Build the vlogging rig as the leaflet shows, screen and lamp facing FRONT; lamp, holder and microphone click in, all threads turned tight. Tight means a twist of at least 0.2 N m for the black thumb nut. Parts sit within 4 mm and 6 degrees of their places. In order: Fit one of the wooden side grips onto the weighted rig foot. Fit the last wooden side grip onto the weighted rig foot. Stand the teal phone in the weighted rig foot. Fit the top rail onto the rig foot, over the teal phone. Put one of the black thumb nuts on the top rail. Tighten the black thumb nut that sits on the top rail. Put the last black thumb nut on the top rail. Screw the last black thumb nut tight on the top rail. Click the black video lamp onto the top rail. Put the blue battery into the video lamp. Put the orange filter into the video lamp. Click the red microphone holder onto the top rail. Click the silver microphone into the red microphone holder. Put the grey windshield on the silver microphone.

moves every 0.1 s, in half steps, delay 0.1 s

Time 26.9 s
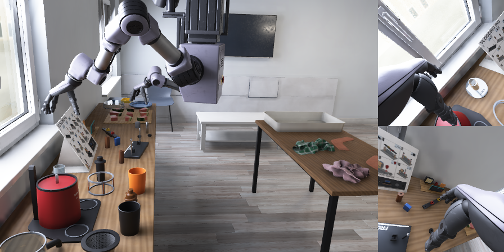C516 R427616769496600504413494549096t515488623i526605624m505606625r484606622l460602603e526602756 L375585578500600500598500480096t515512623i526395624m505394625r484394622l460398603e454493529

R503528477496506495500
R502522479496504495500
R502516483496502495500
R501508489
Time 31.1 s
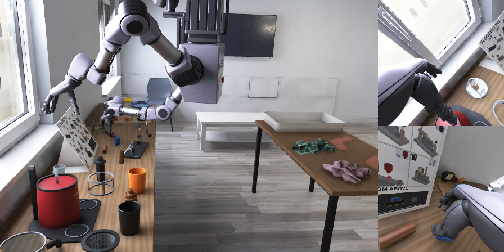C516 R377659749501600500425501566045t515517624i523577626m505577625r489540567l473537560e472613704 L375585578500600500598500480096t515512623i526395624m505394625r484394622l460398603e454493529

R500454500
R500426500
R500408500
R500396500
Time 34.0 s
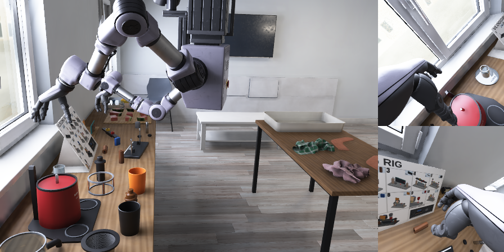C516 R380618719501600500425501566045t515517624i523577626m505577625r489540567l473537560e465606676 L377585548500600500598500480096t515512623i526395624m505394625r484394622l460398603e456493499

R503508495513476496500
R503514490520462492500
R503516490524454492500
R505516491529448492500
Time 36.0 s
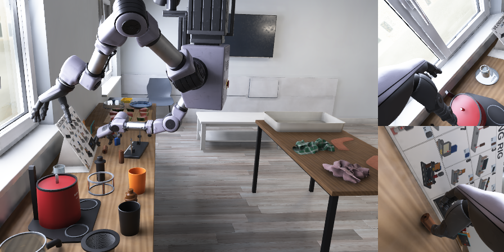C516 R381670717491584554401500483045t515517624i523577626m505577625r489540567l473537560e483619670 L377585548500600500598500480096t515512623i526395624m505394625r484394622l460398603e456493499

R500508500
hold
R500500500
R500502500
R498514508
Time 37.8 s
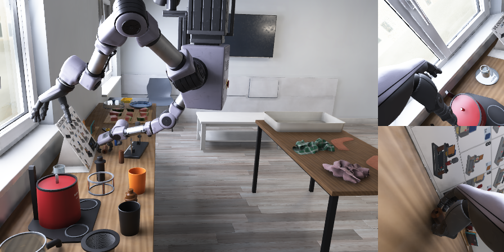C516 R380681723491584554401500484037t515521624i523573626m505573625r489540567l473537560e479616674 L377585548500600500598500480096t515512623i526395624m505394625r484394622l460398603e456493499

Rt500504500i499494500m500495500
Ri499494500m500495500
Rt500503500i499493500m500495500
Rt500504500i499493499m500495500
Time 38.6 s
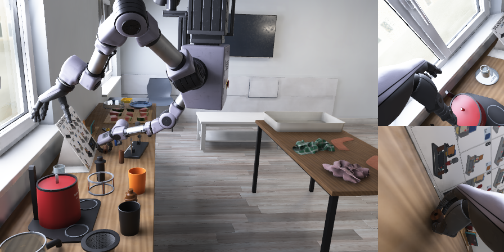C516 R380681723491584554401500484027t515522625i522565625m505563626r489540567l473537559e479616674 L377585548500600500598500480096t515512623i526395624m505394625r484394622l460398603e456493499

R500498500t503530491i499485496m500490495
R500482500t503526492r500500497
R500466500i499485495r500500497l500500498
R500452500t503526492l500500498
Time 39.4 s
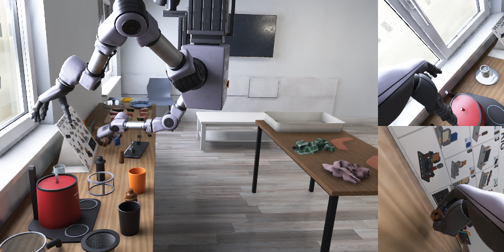C516 R380669723491584554401500484023t514525624i522564626m505563625r489540559l473538554e482618674 L377585548500600500598500480096t515512623i526395624m505394625r484394622l460398603e456493499

R500492500
Rr500501498l500501498
hold
R499500502499500502500
R501494516489506508500r500501499l500501499
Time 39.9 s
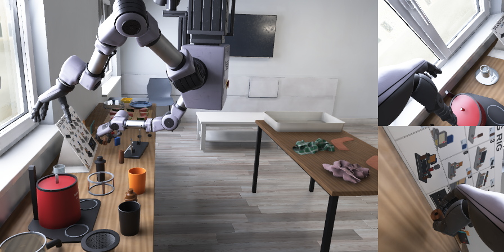C516 R380668723491584554401500484023t514525624i522564626m505563625r488542556l472539551e482618674 L377585548500600500598500480096t515512623i526395624m505394625r484394622l460398603e456493499

R502488530479512514500
R504484545468520522500
R506482546458524528500
R507482542453526530500
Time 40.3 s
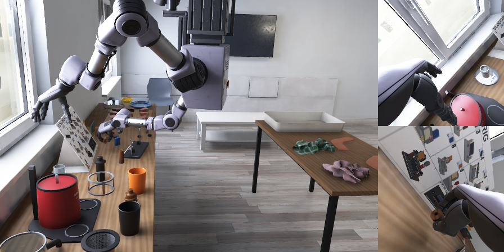C516 R380666728487589543401489492023t514525624i522564626m505563625r488543556l472540551e484618679 L377585548500600500598500480096t515512623i526395624m505394625r484394622l460398603e456493499

R506484532451528529500
R507490522450528526500
R509492518448528527500
R510494512448526522500t504527491i499483495m500489496
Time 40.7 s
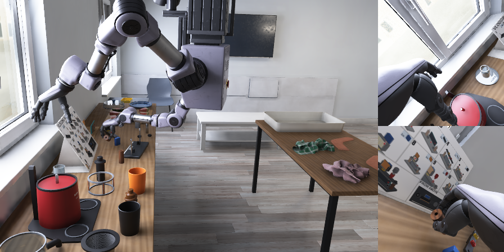C516 R381663734473595514406471520023t514525624i522564626m505563625r488543556l472540551e489618689 L377585548500600500598500480096t515512623i526395624m505394625r484394622l460398603e456493499

R509494509446528521500
R510496507447528520500
R512500506447526520500t504529490i499483494m500489495
R513502505446528517500
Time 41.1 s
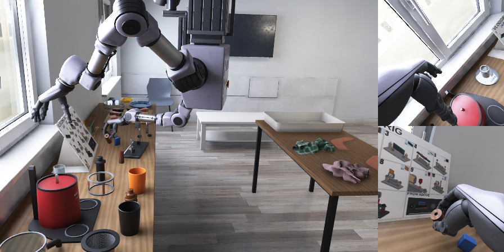C516 R382662735458589484418470549023t515525624i522563626m505563625r488543556l472540551e495618694 L377585548500600500598500480096t515512623i526395624m505394625r484394622l460398603e456493499

R515504506447528515500
R514504503444528516500
R515506506447526515500
R513512505456522511500
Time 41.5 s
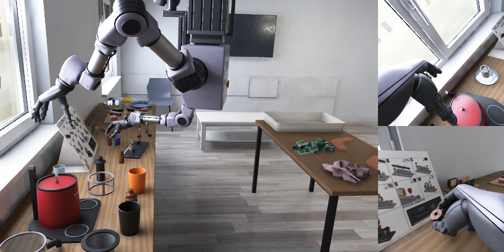C516 R385662735442572462434486574023t515525624i522563626m505562625r488543556l472540551e500619697 L377585548500600500598500480096t515512623i526395624m505394625r484394622l460398603e456493499

R512520504465518507500
R506530501479510505500
R502534501
R498524499500500500500
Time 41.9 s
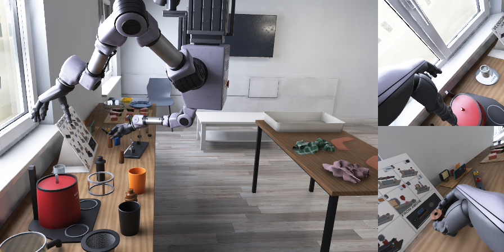C516 R387666736432556453445503583023t515525624i522563626m505562625r488543556l472540551e501619698 L377585548500600500598500480096t515512623i526395624m505394625r484394622l460398603e456493499

hold
hold
hold
R503508499
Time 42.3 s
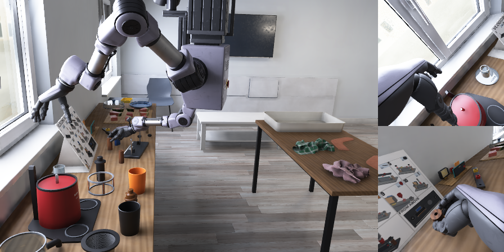C516 R386668736432557453445502583023t515525624i522563626m505562625r488543556l472540551e501619697 L377585548500600500598500480096t515512623i526395624m505394625r484394622l460398603e456493499

R503516499i499482493
R503514499
hold
hold
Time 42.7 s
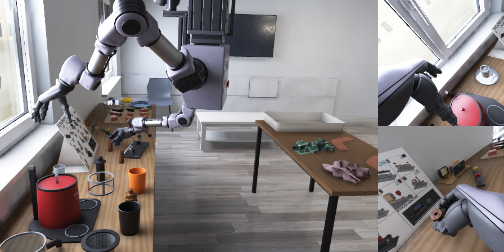C516 R387670735432557453445502583023t515525624i522563626m505562625r488543556l472540551e500619697 L377585548500600500598500480096t515512623i526395624m505394625r484394622l460398603e456493499

Rt503523494i499487496m500492497
Rt501508499i500495499m500497499
Rt500499500i500501500m500501500
hold
Ri500501500m500501500
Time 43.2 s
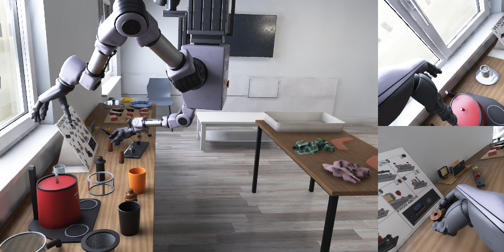C516 R387670735432557453445502583026t515523625i522564626m505563625r488543556l472540551e500619697 L377585548500600500598500480096t515512623i526395624m505394625r484394622l460398603e456493499

Rt500500499i500501500m500501500
Rt500498500i500503500m500503500
Rt500495499i501509499m500508499r500499503l500499502
Rt500493500i501510499m500510500r500498506l501498505
Ri501509500m500510500r500497507l501498507
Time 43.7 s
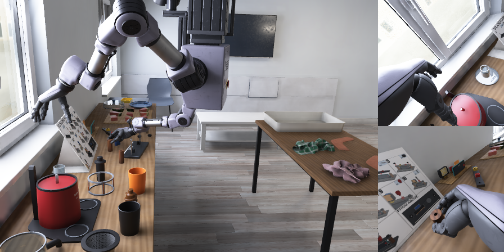C516 R387670735432557453445502583035t515519624i523570626m505569625r488542557l472539552e500619697 L377585548500600500598500480096t515512623i526395624m505394625r484394622l460398603e456493499

Rt500498500r500499506
Ri500502500r500500504l500500504
Rr500500503l500500502
Rt500501500
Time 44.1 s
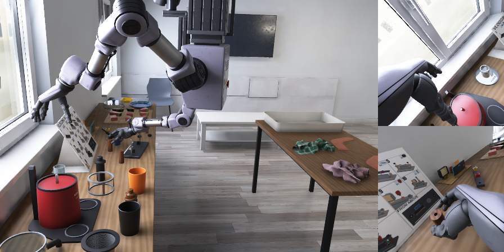C516 R387670735432557453445502583046t515516624i523577625m505577625r489540565l473538559e500619697 L377585548500600500598500480096t515512623i526395624m505394625r484394622l460398603e456493499

hold
hold
R500478500
R500454500
R500436500501500498500
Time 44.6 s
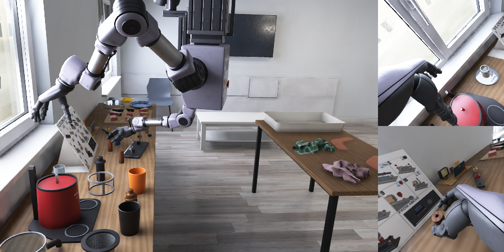C516 R387667735432557453445502583045t515517624i523577625m505577625r489540566l473538559e501619697 L377585548500600500598500480096t515512623i526395624m505394625r484394622l460398603e456493499

R496428498505498496500
R487454491518490482500
R481486485535484468500
R477504484541482460500
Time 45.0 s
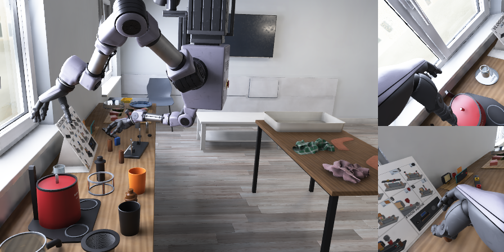C516 R385657734443570458440499580045t515517624i523577625m505577625r489540566l473538559e500619697 L377585548500600500598500480096t515512623i526395624m505394625r484394622l460398603e456493499

R483504489542482459500
R488494494543484457500
R493484496544486455500
R497474496542488454500
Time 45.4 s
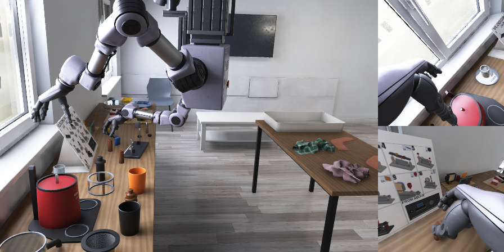C516 R384657733472594478430496571045t515517624i523577625m505577625r489540566l473538559e488617691 L377585548500600500598500480096t515512623i526395624m505394625r484394622l460398603e456493499

R500470500537488454500
R503484499527492465500
R503502499519496476500
R504524500
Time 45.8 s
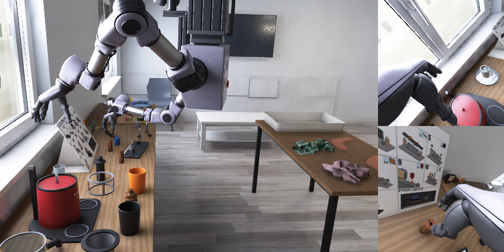C516 R385654734498600498426500567045t515517624i523577625m505577625r489540566l473538559e478614685 L377585548500600500598500480096t515512623i526395624m505394625r484394622l460398603e456493499

R500532500
R502526501
R500510500500500500500
hold
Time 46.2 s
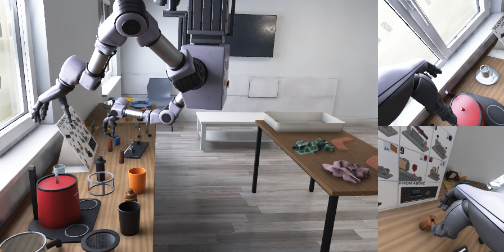C516 R385658734500600499425500567045t515517624i523577625m505577625r489540566l473538559e478614685 L377585548500600500598500480096t515512623i526395624m505394625r484394622l460398603e456493499

hold
R501516498
R504530497503498499500
R504540497
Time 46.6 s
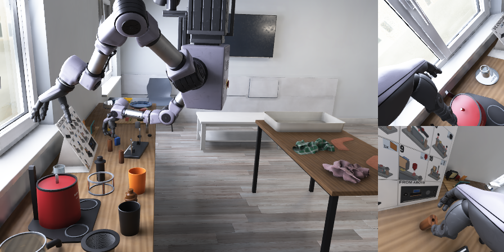C516 R385660734500600500425500567045t515517624i523577625m505577625r489540566l473538559e478614685 L377585548500600500598500480096t515512623i526395624m505394625r484394622l460398603e456493499

R501540498
R500536500
R500528500
R500516500
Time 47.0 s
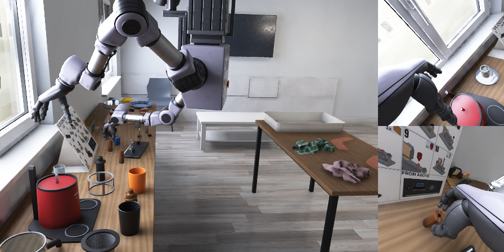C516 R386669734500600501425500566045t515517624i523577625m505577625r489540566l473538559e478614684 L377585548500600500598500480096t515512623i526395624m505394625r484394622l460398603e456493499

hold
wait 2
Rt500503500i500497500m500497500
Rt500505500i500495500m500495500
hold
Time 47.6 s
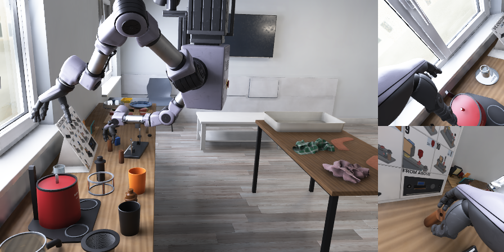C516 R386669734500600501425500566042t515518624i523576625m505576625r489540566l473538559e478614684 L377585548500600500598500480096t515512623i526395624m505394625r484394622l460398603e456493499

Rt500504500i500495500m500495500
Rt500504500i500495500m500495500
Ri500495500m500495500
Rt500504500i500495500m500495500
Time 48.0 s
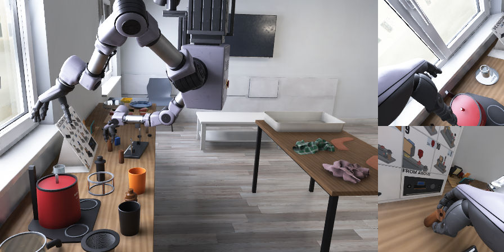C516 R386669734500600501425500566030t515524624i522568625m505568625r489540566l473538559e478614684 L377585548500600500598500480096t515512623i526395624m505394625r484394622l460398603e456493499

Rt500504500i500495500m500495500
Rt500504500i500495500m500495500
Rt500499500i500500499m500495500
Rt501505499i500497499m500498499
Rt502514496i499493498m500496497r500500498l500500499
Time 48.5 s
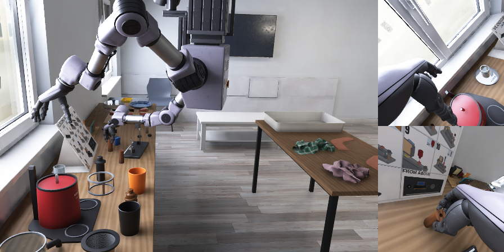C516 R386669734500600501425500566025t515524625i522566625m505563626r489540566l473538559e478614684 L377585548500600500598500480096t515512623i526395624m505394625r484394622l460398603e456493499

Rt502523494i499490498m500493497r500500497l500500497
Rt501517496i499491498m500494498
R500492500r500500497
R500480500i499490497m500492497r500500497l500500498
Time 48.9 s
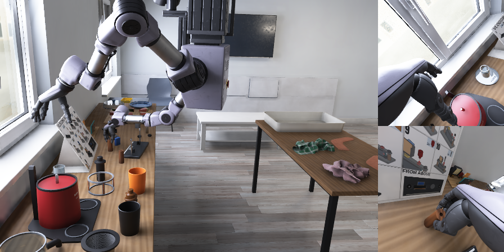C516 R386669734500600501425500566023t514527624i522566626m505564625r489540563l473538556e478614684 L377585548500600500598500480096t515512623i526395624m505394625r484394622l460398603e456493499

R500466500t502516496l500500498
R500458500t502517495i499490497r500500497l500500498
R500458500i499490497l500501498
R500464500t502518495r500501497l500501498
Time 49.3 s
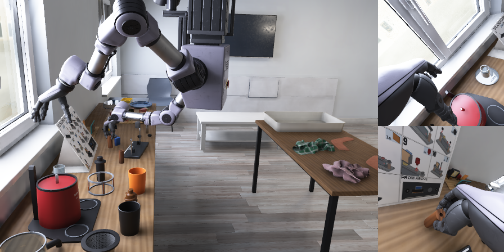C516 R386662734500600501425500566022t514527624i522565625m505563625r489540559l473538554e479614684 L377585548500600500598500480096t515512623i526395624m505394625r484394622l460398603e456493499

R500478500i499489497l500501498
Rt503519495l500501498
Rt503519494m500492496r500501499
Rt503520494m500491496l500501499
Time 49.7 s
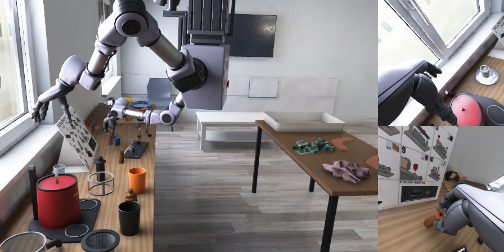C516 R386658734500600501425500566022t515527624i522565625m505563625r488541557l472539552e479614684 L377585548500600500598500480096t515512623i526395624m505394625r484394622l460398603e456493499

Rr500501499l500501499
R507494508500498500500t502521493i499488496r500501499
R522484518499494502500r500501499
R540474532499490502500i499487496
